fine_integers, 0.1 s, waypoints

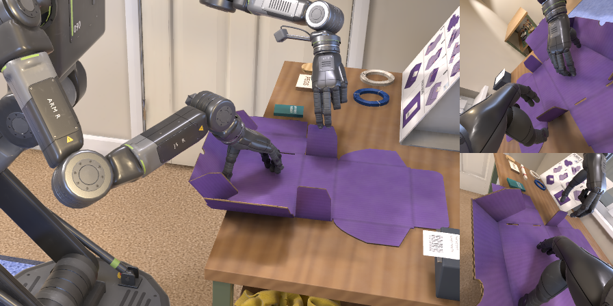R 461 -15 775, 1 3 -100, 67 74 3, 96, tips 15 -12 122, 21 106 124, 4 106 125, -12 107 122, -28 103 103. L 605 131 864, 15 0 -99, -11 99 -2, 54, tips 15 -14 124, 24 -84 125, 6 -83 125, -10 -40 66, -22 -39 60. Base. Camera 705 -1428 1662, -17 85 -50, 98 21 2
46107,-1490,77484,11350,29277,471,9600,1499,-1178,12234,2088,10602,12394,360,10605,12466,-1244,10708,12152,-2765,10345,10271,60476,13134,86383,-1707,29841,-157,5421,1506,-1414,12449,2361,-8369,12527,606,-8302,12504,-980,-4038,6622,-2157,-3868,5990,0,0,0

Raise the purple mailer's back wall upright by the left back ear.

45746,-1851,76367,11386,29416,47,8834,1570,-779,12283,2069,10630,12397,385,9602,12708,-1272,10790,12093,-2842,10544,10176,60878,12491,85084,-1802,29643,-137,4533,1495,-1701,12449,2362,-7824,12530,606,-7784,12519,-993,-3980,6693,-2138,-3867,5977,33,-42,-1
